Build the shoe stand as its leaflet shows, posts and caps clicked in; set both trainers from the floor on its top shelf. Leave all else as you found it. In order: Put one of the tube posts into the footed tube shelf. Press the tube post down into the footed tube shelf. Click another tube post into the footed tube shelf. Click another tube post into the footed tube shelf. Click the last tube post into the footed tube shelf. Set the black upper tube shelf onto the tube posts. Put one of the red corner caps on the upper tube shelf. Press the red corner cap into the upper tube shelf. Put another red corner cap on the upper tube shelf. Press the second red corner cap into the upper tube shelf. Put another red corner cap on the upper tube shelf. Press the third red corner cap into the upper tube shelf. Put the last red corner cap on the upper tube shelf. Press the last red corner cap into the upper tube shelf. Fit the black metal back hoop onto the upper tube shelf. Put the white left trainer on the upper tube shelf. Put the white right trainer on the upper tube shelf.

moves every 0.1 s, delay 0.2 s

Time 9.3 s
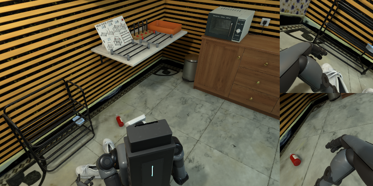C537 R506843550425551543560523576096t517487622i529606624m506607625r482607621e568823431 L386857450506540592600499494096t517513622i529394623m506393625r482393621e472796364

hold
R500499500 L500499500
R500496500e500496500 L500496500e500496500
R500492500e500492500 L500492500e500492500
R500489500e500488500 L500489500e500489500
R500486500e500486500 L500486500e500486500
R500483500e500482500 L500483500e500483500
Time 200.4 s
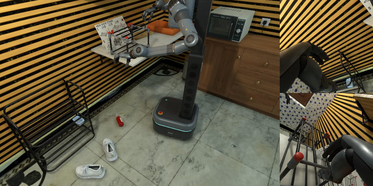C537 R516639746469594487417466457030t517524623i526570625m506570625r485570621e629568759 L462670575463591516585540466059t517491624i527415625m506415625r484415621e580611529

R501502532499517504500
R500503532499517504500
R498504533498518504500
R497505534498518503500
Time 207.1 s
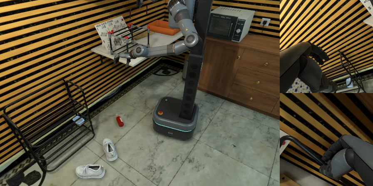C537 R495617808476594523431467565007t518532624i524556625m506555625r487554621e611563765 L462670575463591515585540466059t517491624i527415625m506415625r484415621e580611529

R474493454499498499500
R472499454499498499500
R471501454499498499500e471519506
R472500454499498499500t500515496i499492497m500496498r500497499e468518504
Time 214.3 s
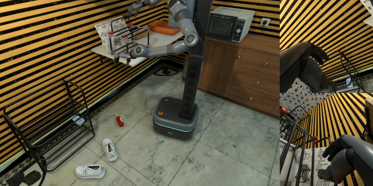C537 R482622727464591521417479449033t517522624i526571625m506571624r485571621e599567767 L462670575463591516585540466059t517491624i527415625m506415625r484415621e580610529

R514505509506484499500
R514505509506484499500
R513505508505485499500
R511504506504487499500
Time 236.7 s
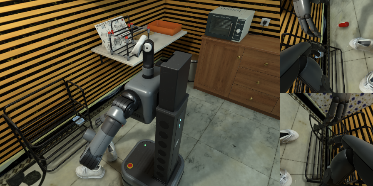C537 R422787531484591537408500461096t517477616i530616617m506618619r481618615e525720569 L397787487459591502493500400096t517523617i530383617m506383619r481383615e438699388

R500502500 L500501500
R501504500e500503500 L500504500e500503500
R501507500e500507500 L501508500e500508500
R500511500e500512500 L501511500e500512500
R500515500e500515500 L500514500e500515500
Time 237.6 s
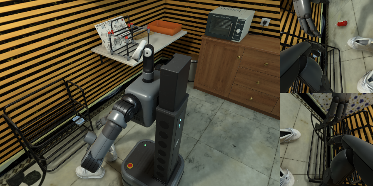C537 R423796531484591538408500461096t517477616i530616617m506618619r481618615e525727569 L397796487459591502493500400096t517523617i530383617m506383619r481383615e438706388

R500522500e500520499 L500522500e501521500
R500519500e500520500 L500519500e500519500
R500519500e500520500 L500519500e500519500
R500520500e500520500 L500520500e500520500
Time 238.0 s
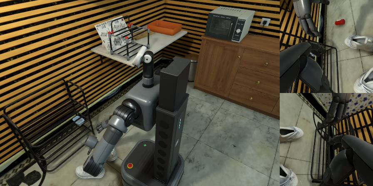C537 R422806531484591538408500460096t517477616i530616617m506618619r481618615e525736568 L397806487459591503493500400096t517523617i530383617m506383619r481383615e438716389

R500520500e500520500 L500521500e500520500
R500519500e500520500 L500519500e500519500
R500519500e500519500 L500518500e500519499
R500520500e500520500 L500520500e500520500
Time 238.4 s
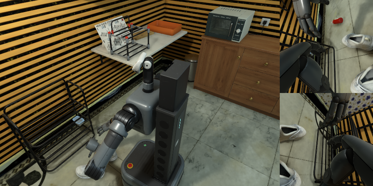C537 R422815531484591538408500461096t517477616i530616617m506618619r481618615e525745568 L397815487459591502493500400096t517523617i530383617m506383619r481383615e438725389

R500520500e500520500 L500520500e500520500
R500519500e500520500 L500519500e500519499
R500519500e500520501 L500519500e500519499
R500521500e500521500 L500521500e500521500
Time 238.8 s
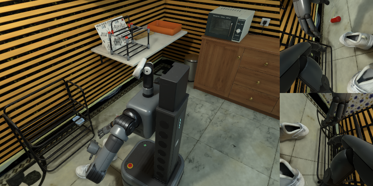C537 R422823531484591538408500461096t517477616i530616617m506618619r481618615e525754568 L397823487459591502493500400096t517523617i530383617m506383619r481383615e438734389

R500520500e500521500 L500521500e500520500
R500521500e500520500 L500521500e500521500
R500521500e500520500 L500520500e500520500
R500519500e500520500 L500519500e500519499
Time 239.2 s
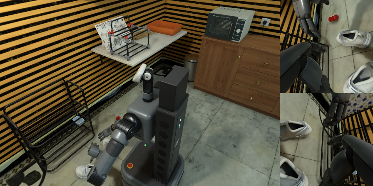C537 R422832531484591537408500461096t517477616i530616617m506618619r481618615e525763568 L397833487459591502493500400096t517523617i530383617m506383619r481383615e438743389

R500520500e500520500 L500520500e500520500
R500520500e500520500 L500520500e500520500
R500520500e500520500 L500520500e500520500
R500520500e500520500 L500520500e501520500
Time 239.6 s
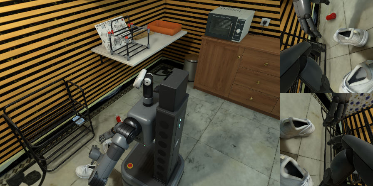C537 R423842531484591538408500461096t517477616i530616617m506618619r481618615e525772568 L397842487459591502493500400096t517523617i530383617m506383619r481383615e438752389

R500519500e500520500 L500519500e500519499
R500520500e500520500 L500520500e500520500
R500520500e500520500 L500520500e500520500
R500520500e500520500 L500520500e500520500
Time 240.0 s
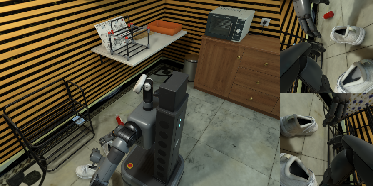C537 R422850531484591537408500461096t517477616i530616617m506618619r481618615e525781568 L397850487459591502493500400096t517523617i530383617m506383619r481383615e438760389

R500519500e500520500 L500520500e500520499
R500520500e500520500 L500520500e500520500
R500519500e500520500 L500519500e500519499
R500519500e500520500 L500519500e500519499
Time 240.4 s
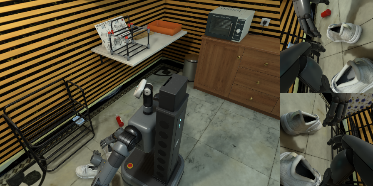C537 R422859531484591537408500461096t517477616i530616617m506618619r481618615e525790568 L397859487459591502493500400096t517523617i530383617m506383619r481383615e438769389

R500518500e500520501 L500518500e500519499
R500516500e500519502 L500516500e499517498
R500512500e500515502 L500512500e498513498
R500508500e500510501 L500507500e499508499
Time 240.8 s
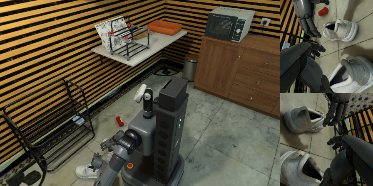C537 R422867531484591537408500461096t517477616i530616617m506618619r481618615e525799568 L397868487459591502493500400096t517523617i530383617m506383619r481383615e438778389

L500504500
L500502500
hold
hold
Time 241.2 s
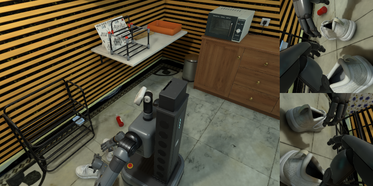C537 R422870531484591537408500461096t517477616i530616617m506618619r481618615e525803569 L397870487459591502493500400096t517523617i530383617m506383619r481383615e438782388

R500513506 L495512501501500500500
R500525512 L490524503
R499529513499500499500 L488528503
R497528512 L487527502
R496528511 L487527501
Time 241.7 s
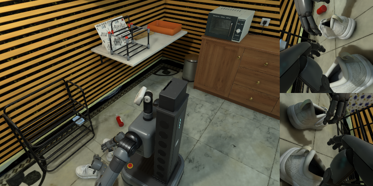C537 R422875534484591538408500461096t517477616i530616617m506618619r481618615e525804568 L395876487459591503493500400096t517523617i530383617m506383619r481383615e438785391

R496528511 L488527501
R496525510 L490524501
R497522509 L491521501
R499513505 L494512501
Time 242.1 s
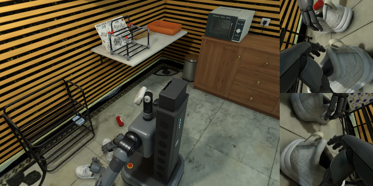C537 R421888539485592537408500461096t517477616i530616617m506618619r481618615e523806564 L389888488459591503493500400096t517523617i530383617m506383619r481383615e438792398

hold
hold
Rt500503501i500498501m500496502r500496502 Lt500498501i500504502m500503502r500502502
Rt500508504i499492505m500491505r501491505 Lt500492504i499510506m500509505r501508505
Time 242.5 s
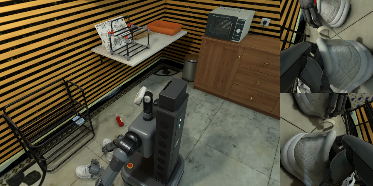C537 R420894541484592537408500461096t517477616i530616617m506618619r481618615e522807561 L387893488459591503493500400096t517523617i530383617m506383619r481383615e438795402

Rt500512506i499489507m500487506r501487506 Lt500489506i499512507m500512506r501512506
Ri499489506m500488504r501488504 Li499513505m500512504r501512504
Rt500503502i499488504m500488502r501489502 Lt500497501i499513502m500512501r501511502
Rt500503501i500501499m500488500r501489500 Lt500501499i499508501m500512500r501511501
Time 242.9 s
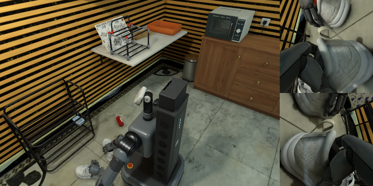C537 R420893541484592537408500461096t517485621i529609622m506607624r482607620e522807561 L387893488459591503493500400096t517516621i529393623m506392624r482392620e438795402

Rt500507502m500489500r501488500 Li499509500m500512500r501512500
Rt500510502m500489500r501489500 Li499512500m500513500r501512500
Rt500510501m500501500r501488500 Lt500502499i499512500m500512500r501511500
Rt500511500i500502500r501488500 Li500498500m500512500r501512500
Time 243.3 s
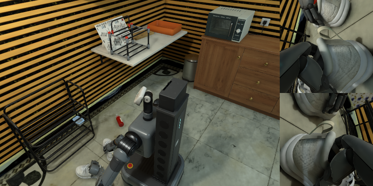C537 R420893541484592537408500461093t517491623i529607622m506594625r483593621e522807561 L387893488459591503493500400091t517515621i528406625m506407624r483407621e438795402

R500500500t500506502i500498501m500498500r499508500 Li500501500m500501500r501506500
Rt500520503i499489503m500492499 Lt500486504i499509500m500502500
Rt501535501i499481504m500488499 Lt500479505i499514500m500503499r500503500
Rt502537499i499482503m500487499r500502500 Lt500487503i499508500m500503499r500502500
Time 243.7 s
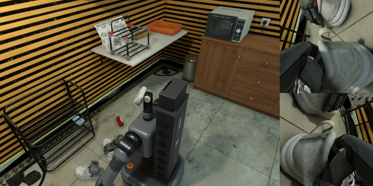C537 R420893541484592537408500461087t517497624i529608623m506594625r483591621e522807561 L387893488459591503493501400087t517517620i527410625m506415625r484417621e438795402

Rt502536497i499487503m500482499r500495500 Lt500491503
Rt502535496i500489503m500481498 Lt500484504i499514499m500509499
Rt503533496r500495500 Lt501483504i499514499
Lt501482504i499515499m500509499r500502500
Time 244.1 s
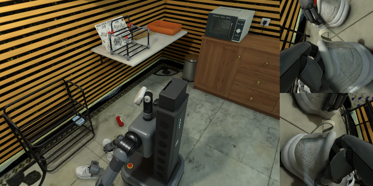C537 R420893541485592537408501461074t516504625i528596626m506594625r483593621e522807561 L387893488459591503493500400078t516510622i527414625m506416624r484418621e438795402

Rt504533496i500491501r500501500 Lt501481504m500509499
Lt501481504i499515499r500503499
Lt501480504i499516499
hold
